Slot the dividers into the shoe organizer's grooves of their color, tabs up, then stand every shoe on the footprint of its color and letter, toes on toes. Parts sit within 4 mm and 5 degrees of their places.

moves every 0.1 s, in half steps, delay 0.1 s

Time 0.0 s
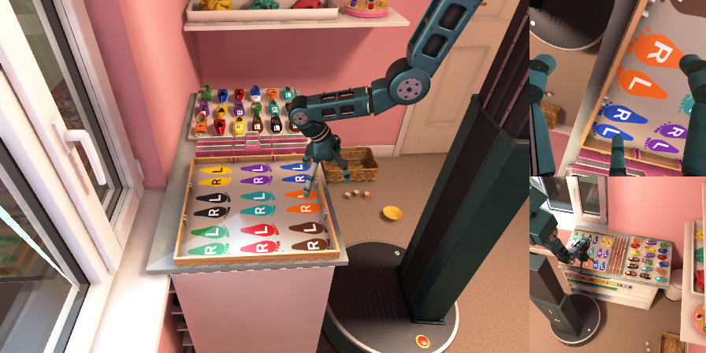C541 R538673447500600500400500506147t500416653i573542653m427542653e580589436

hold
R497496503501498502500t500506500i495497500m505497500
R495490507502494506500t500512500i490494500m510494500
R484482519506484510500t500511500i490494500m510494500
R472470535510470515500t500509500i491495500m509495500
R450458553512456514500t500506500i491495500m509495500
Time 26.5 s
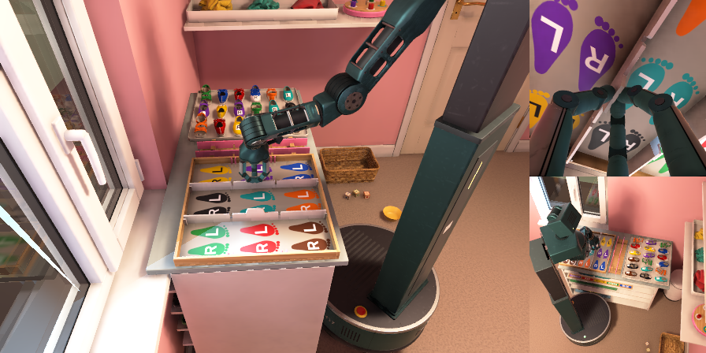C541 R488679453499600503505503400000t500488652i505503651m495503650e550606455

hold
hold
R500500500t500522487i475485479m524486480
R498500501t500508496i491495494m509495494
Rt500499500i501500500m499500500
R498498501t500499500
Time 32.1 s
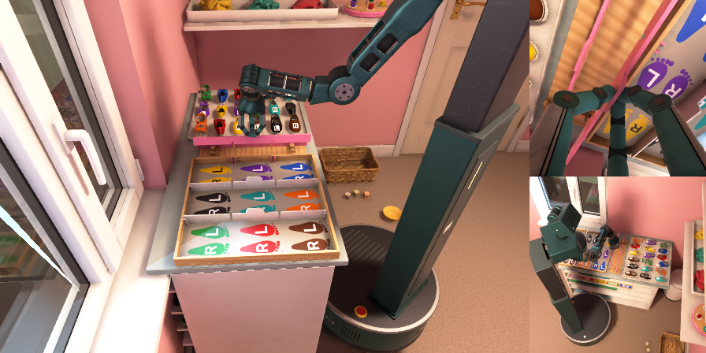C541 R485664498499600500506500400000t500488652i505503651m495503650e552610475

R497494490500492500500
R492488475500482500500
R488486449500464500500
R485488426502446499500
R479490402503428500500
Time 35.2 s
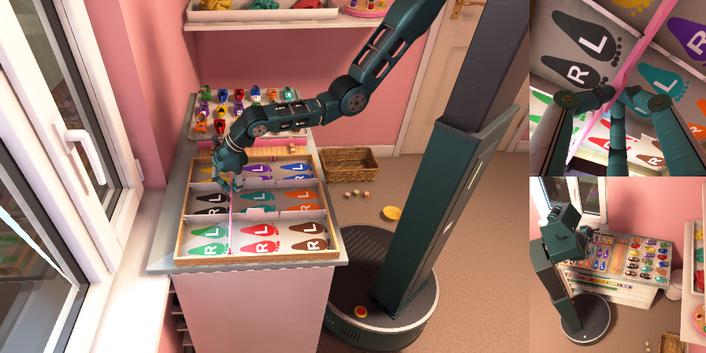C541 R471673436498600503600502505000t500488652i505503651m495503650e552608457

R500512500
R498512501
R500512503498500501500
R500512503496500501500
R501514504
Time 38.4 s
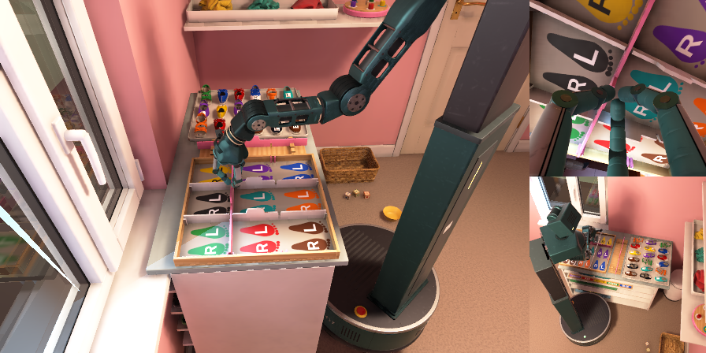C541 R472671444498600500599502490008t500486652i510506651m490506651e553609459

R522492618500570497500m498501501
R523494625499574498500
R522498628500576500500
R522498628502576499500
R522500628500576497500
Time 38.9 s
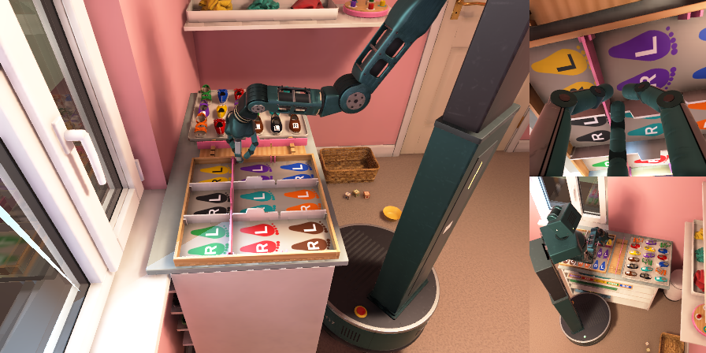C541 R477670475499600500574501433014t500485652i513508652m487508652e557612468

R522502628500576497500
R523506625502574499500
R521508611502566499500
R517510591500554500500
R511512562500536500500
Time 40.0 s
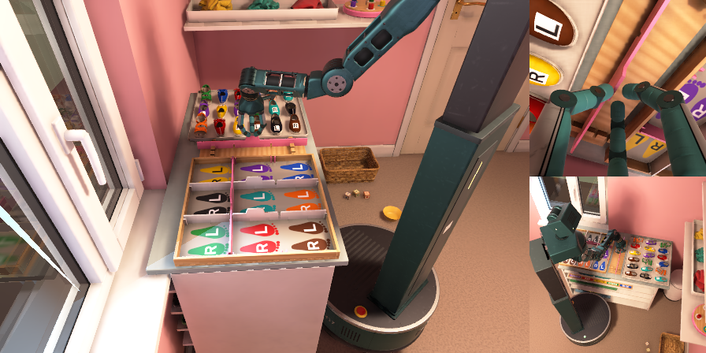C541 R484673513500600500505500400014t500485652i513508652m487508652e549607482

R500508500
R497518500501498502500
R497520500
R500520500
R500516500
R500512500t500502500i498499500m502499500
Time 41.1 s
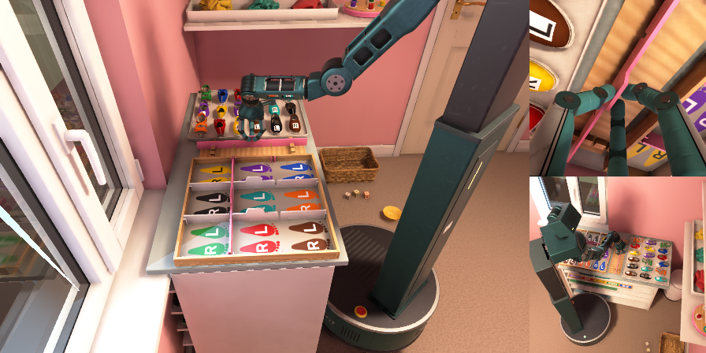C541 R484678513500600500506500400008t500487653i511506653m489506653e548606482

R500500500i495497500
R500496500t500507497i492495495m508495496
R500488500t500519490i479488484m523487486
R500474500t500528481i469482470m532481473
R500462500t500530480i468481468m531482471
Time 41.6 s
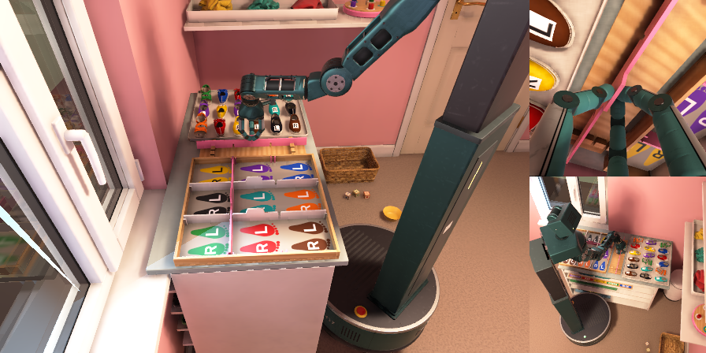C541 R484678513500600500506500400001t500487653i506503652m493504651e548607482

R500450500
R502446499
R502454499
R500470500
R500484500
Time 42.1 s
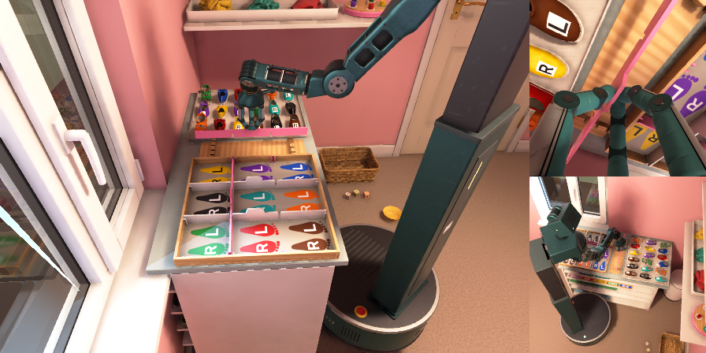C541 R484666513499600500506500400000t500488652i505503651m495503650e550608481

hold
hold
hold
R502496493500494500500
R506490479500488500500
R515488453500472500500
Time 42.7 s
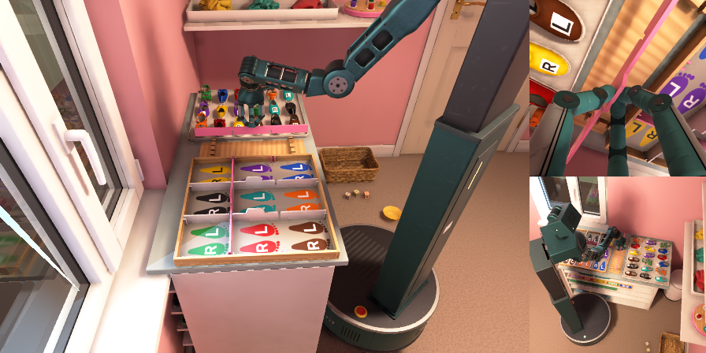C541 R484664512500600500507500400000t500488652i505503651m495503650e550608481

R523488428501456502500
R531492400501440502500
R536492382503430500500
R540496374502426499500
R540498374500424500500
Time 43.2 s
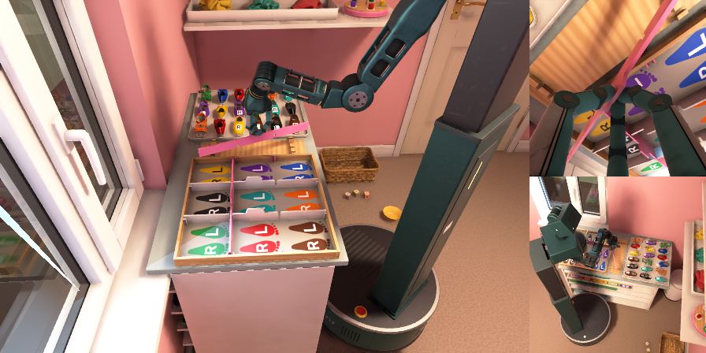C541 R490661492499600501548502412000t500488652i505503651m495503650e564616473

R537502374498424501500
R537504374498422501500
R537506374500424500500
R537508377500426500500
R533510391498434501500
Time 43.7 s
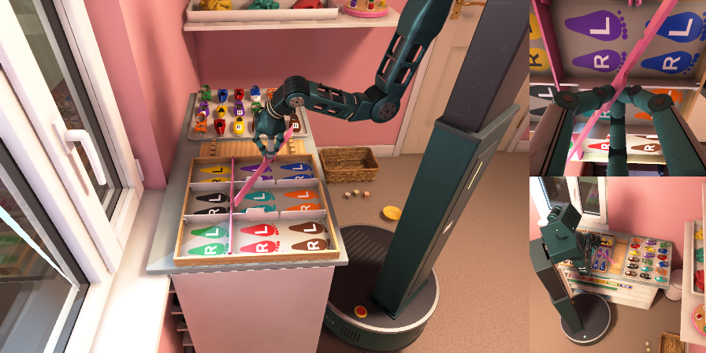C541 R500661459497600502593503462000t500488652i505503651m495503650e580621467

R528512410498446501500
R519514439497464500500
R511514464497478500500
R504508483497490500500
hold
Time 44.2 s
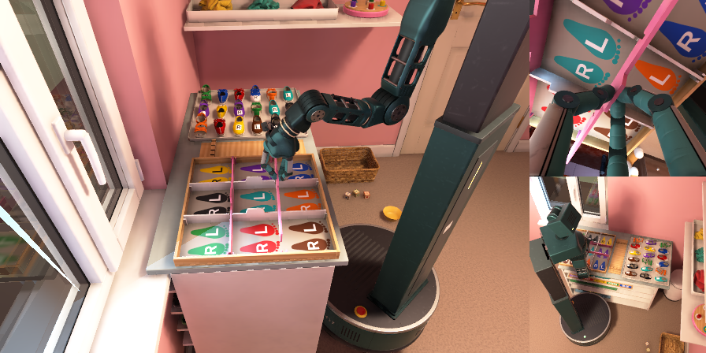C541 R507664439496600500600504504000t500488652i505503651m495503650e585622466

hold
hold
hold
R500508500504500499500
R499518498507500499500
R499524498
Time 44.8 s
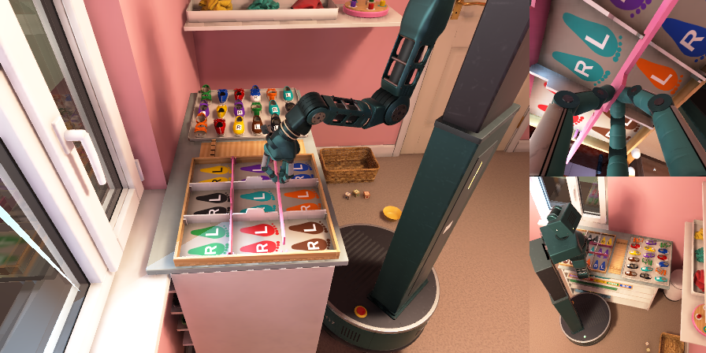C541 R507666438497600502600503505000t500488652i505503651m495503650e585622466

R500524500502500499500
R501522502
R500518500
R500516500
R500512497
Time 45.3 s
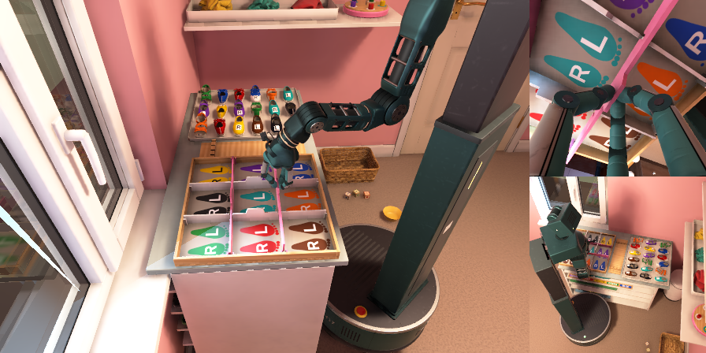C541 R507671438497600503600502505000t500488652i505503651m495503650e585621466

R500508497
R500508497
R500510497
R502512499
R501512502
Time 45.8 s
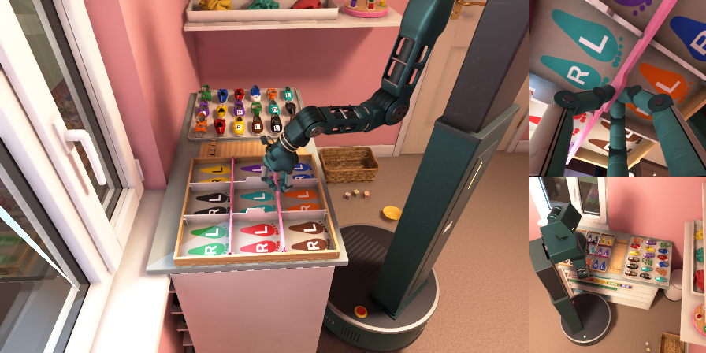C541 R507674438497600503600502505000t500488652i505503651m495503650e585621466

R500514503497500500500
R500514503496500501500
R500514503496500501500
R500512503497500500500
R500510503
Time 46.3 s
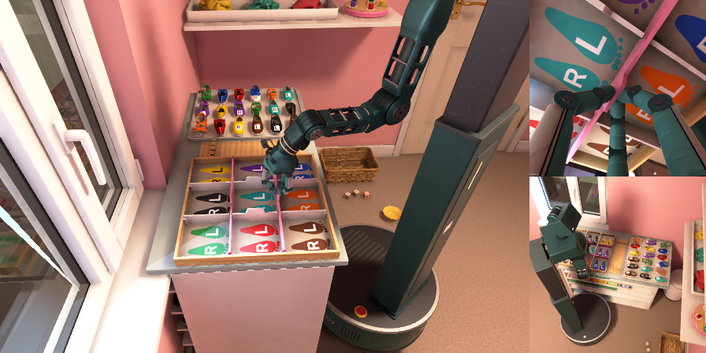C541 R507678438497600500600503505000t500488652i505503651m495503650e586622467

R498506501
R499504498
hold
R500502500
hold
hold
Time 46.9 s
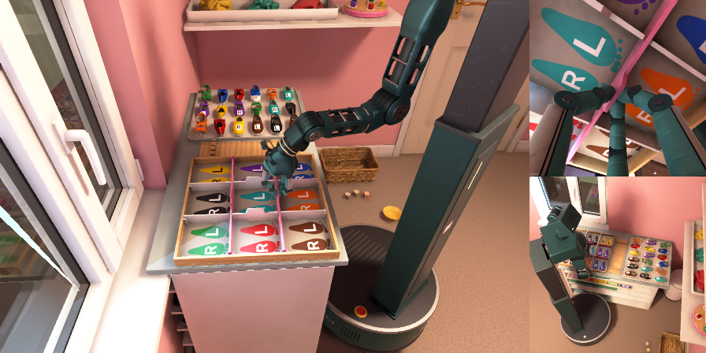C541 R507679438497600500600503505000t500488652i505503651m495503650e586622467

R497500500t500516492i482489487m517490488
Rt500499500i499500500m501500500
R497500500i501500500m499500500
R497500500t500499500i501501500m499501500
Rt500499499i501501499m499501499
Rt500498499i502501499m498501499
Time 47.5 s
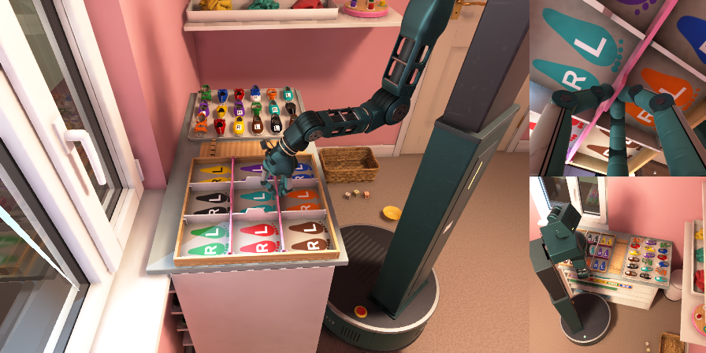C541 R507679438498600500600502505004t500485653i507504652m493504651e586622466

Rt500497499i503502499m497502499
Rm497502500
Rt500500501i502501500
Rt500502500i502501500
R500498500m500500501
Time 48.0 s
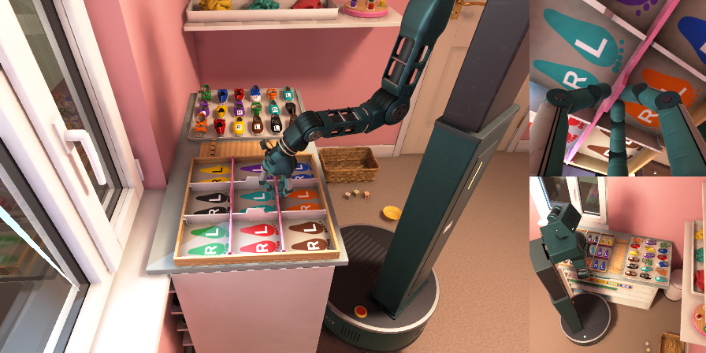C541 R506679438497600500600503505011t500483652i510506651m489506650e586622466

R500492500t500501500i500500501m501500500
R497486500m500500501
R497476500t500499501i503502501m498501501
R498472501i502501500m497502502
R500476513500506500500t500501500m498501501
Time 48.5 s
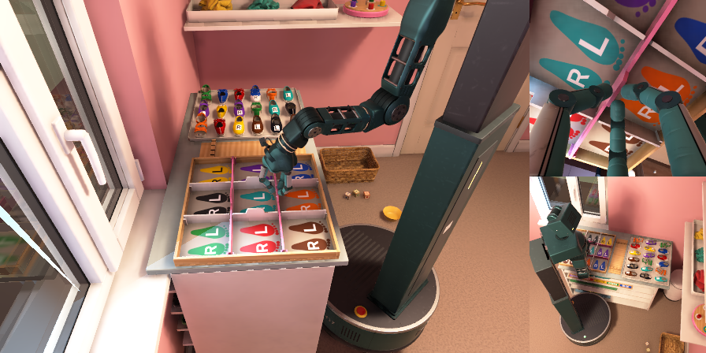C541 R506675438497600500600503505013t500483653i513507652m488507651e585622466

R502486527497516500500
R507490554496534501500
R511490580494550500500
R514490609493566501500
R514490627491578502500
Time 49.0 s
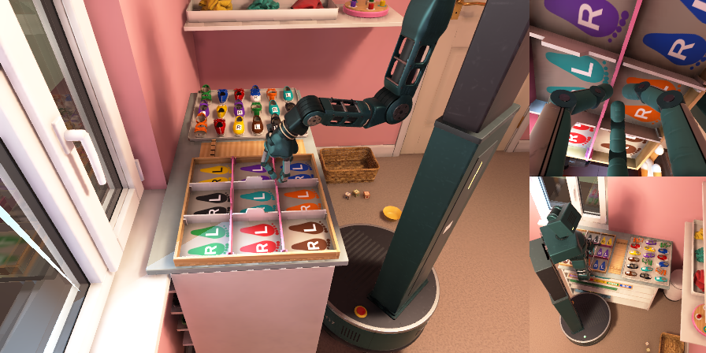C541 R507671451497600497597502478014t500485652i513508652m487508652e588622469

R516494636493584504500
R517494638492584506500
R517496638492586506500
R517496638495586507500
R516498636498586507500
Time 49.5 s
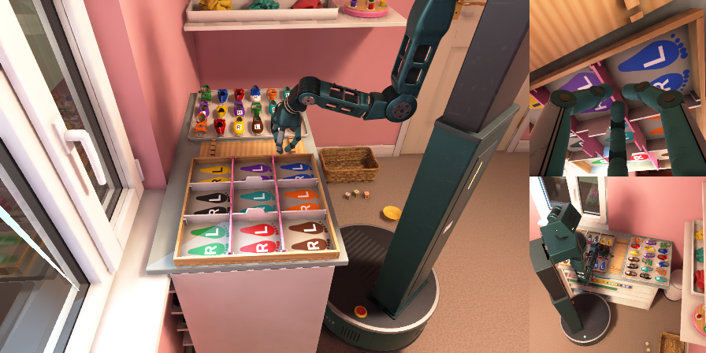C541 R511670486488599493556501417014t500485652i513508652m487508652e593622472

R516498636498584507500
R515498637499584508500
R515500637501586510500
R515500637503586510500
R515500637505586509500
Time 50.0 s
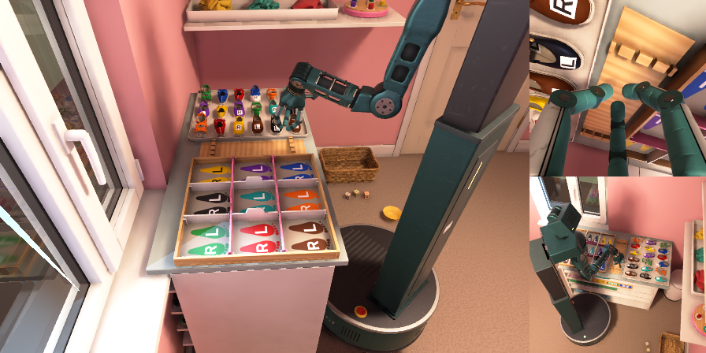C541 R515669521478598504483500401014t500485652i513508652m487508652e586622476

R515502637505586509500
R513504636506586508500
R512504634508584506500
R512506629507580505500
R511506606508568503500
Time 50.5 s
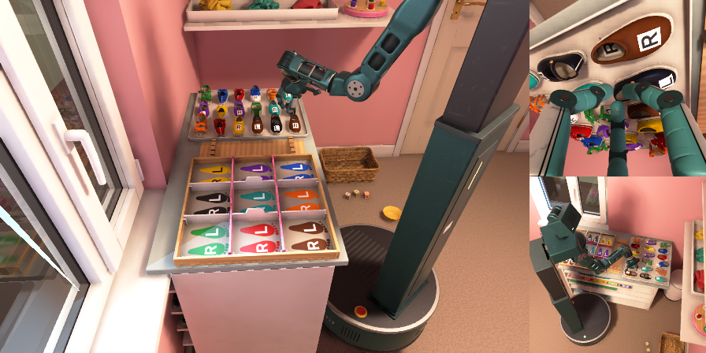C541 R519670557482595524420500440014t500485652i513508652m487508652e570616491

R508508577507550502500
R503506547504532502500
R502504527501518502500
hold
R501502502
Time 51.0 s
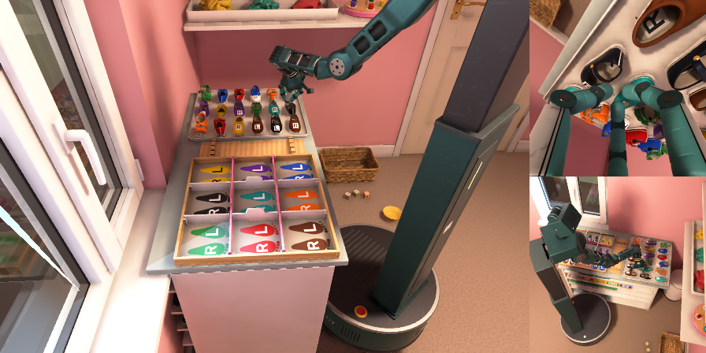C541 R521672573490594532404500471014t500485652i513508652m487508652e559605506

hold
hold
R501516502502500499500
R501532502
R501538502
R500534500500498500500
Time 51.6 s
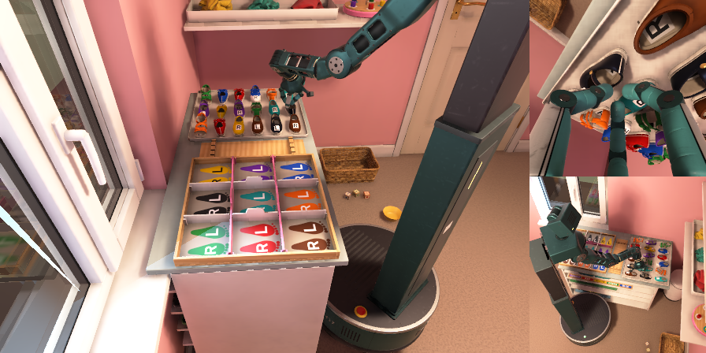C541 R521676573490594533404500471014t500485652i513508652m487508652e558604507

R502528499
R502520499t500503500i498499500m502499500
R500512500t500505500i497498500m503498500
R500506500t500505500m504498500
R500504500t500505500i496498500m504498500
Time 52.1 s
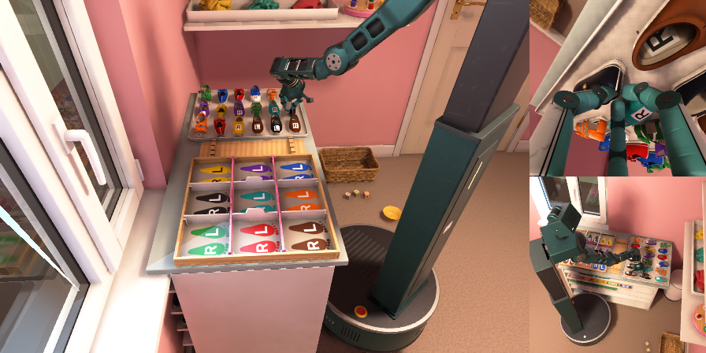C541 R521682573490594533405500470009t500488653i511507652m489507652e556602508

R500502500t500499500i501500500m504498500
Rt500499500m502499500
Rt500512494i486492492m513493492
R500496500t500524485i473485480m525486480
R500488500t500525485i473484479m526485479
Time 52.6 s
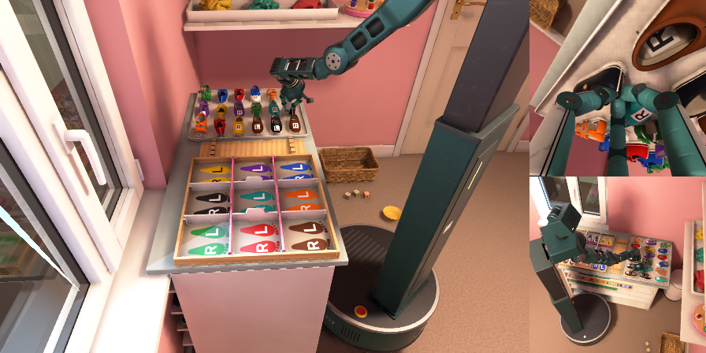C541 R521682573490594533405500470002t500490652i509505651m493504651e556602509

R500472500t500522487i477487483m522487483
R500460500i478487484m521487483
R500448500i479487484
R500444500i479487484m521487483
R500452500t500524484i476485480m524485479
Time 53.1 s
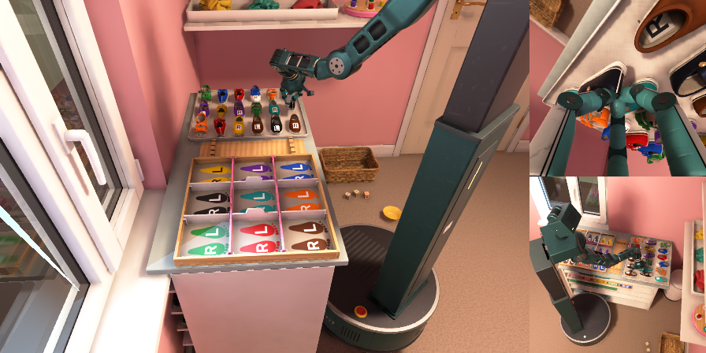C541 R521673573490594533405500470000t500491652i507504651m494504651e558605506

R500468500t500527482i473483477m527483476
R502484499t500529479i470482473m529482472
Ri471482473m529482472
Ri471482473m529482472
Rt500529480i471482474m529482473
Ri471482474m529482473
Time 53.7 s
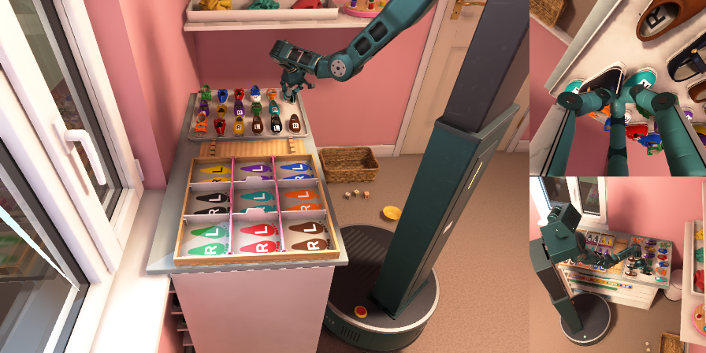C541 R521667573490594533405500470000t500491652i507504650m494503651e559606505

R503496497500498500500i471481474m528481473
R512492492502492499500i471481474m528481473
R526490481502480499500i472481474m528481473
R541492468503470497500i472481474m528481473
R556498458503460497500i472481474m528481473
R560504454503456495500t500524484i477484481m523484480
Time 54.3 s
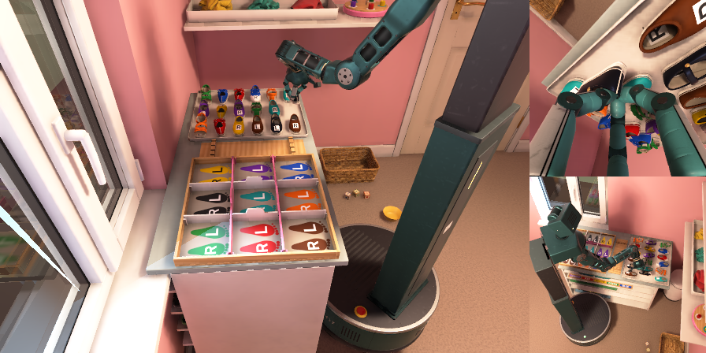C541 R526665569487594532409502458000t500491652i507504650m494503651e567612499

R550510463503464497500t500523486i479485483m520485482
R530512477503478497500t500526482i476483479m524483478
R513510491502490499500t500529480i473481475m526481474
R503504497t500530479i472480474m528480473
Rt500529479i472480474m528480473
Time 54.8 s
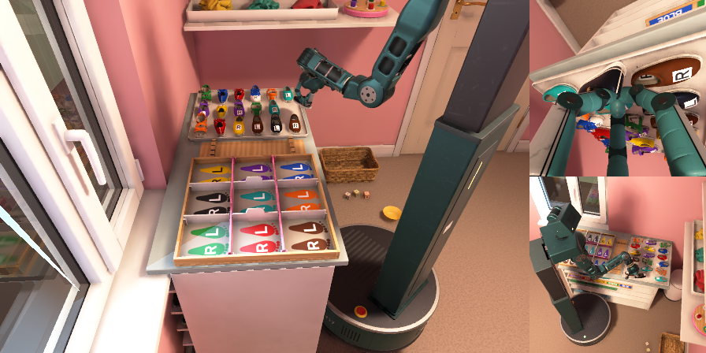C541 R536667561481593530423505436000t500491652i507504650m494503651e581620487

Ri472480474m527480473
Ri472480474m527480473
Ri473480474m527480473 B500500507
Ri473480474m527480473 B500500520
Ri473480474m527480473 B500500536
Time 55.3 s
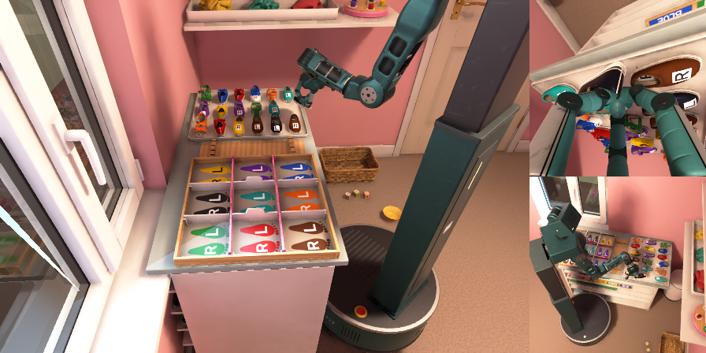C541 R536667561481594530423505436000t500491652i507504650m494503651e581620487

R499500498i473480474m527480473 B500500549
R497500497500498500500t500527481i475481477m524481476 B500500560
Rt500522486i482484485m518484484 B500500569
Ri482484485m517484484 B500500575
Rt500523485i482484485m517484484 B500500577
